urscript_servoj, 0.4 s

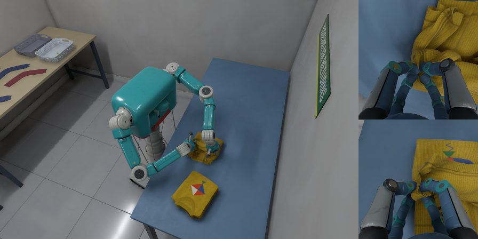R joints 39 30 -44 106 80 -70 93, 370 -6 60, -14 73 -67, 79 -33 -53, 6, tips 0 -10 120, 8 0 119, 0 10 119, -9 0 120. L joints 90 9 -88 57 -100 85 -57, 533 20 60, 16 25 -96, -54 -79 -30, 5, tips 0 10 118, 6 0 117, 0 -8 118, -10 0 119. Torso joints 427. Base. Camera 855 -818 1383, -39 54 -75, 84 54 -4
servoj([0.6720, 0.5213, -0.7609, 1.8536, 1.4024, -1.2134, 1.6230]) # right
rq_move(242) # right
set_thumb([0.000, -0.010, 0.120]) # right
set_index([0.008, 0.000, 0.119]) # right
set_middle([0.000, 0.010, 0.119]) # right
set_ring([-0.009, 0.000, 0.120]) # right
servoj([1.5756, 0.1579, -1.5412, 0.9908, -1.7380, 1.4771, -0.9978]) # left
rq_move(245) # left
set_thumb([0.000, 0.010, 0.118]) # left
set_index([0.006, 0.000, 0.117]) # left
set_middle([0.000, -0.008, 0.118]) # left
set_ring([-0.010, 0.000, 0.119]) # left
set_torso([0.427])
set_base([0.000, 0.000, 0.0000])

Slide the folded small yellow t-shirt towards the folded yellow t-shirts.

servoj([0.6569, 0.5339, -0.7581, 1.8427, 1.4115, -1.2100, 1.5920]) # right
rq_move(255) # right
set_thumb([0.000, 0.012, 0.102]) # right
set_index([-0.022, 0.000, 0.091]) # right
set_middle([0.000, -0.022, 0.092]) # right
set_ring([0.023, 0.000, 0.090]) # right
servoj([1.5672, 0.1326, -1.5417, 0.9543, -1.7448, 1.4567, -1.0045]) # left
rq_move(255) # left
set_thumb([0.000, -0.009, 0.104]) # left
set_index([-0.020, 0.000, 0.093]) # left
set_middle([0.000, 0.021, 0.092]) # left
set_ring([0.021, 0.000, 0.093]) # left
set_base([0.000, 0.000, 0.0004])
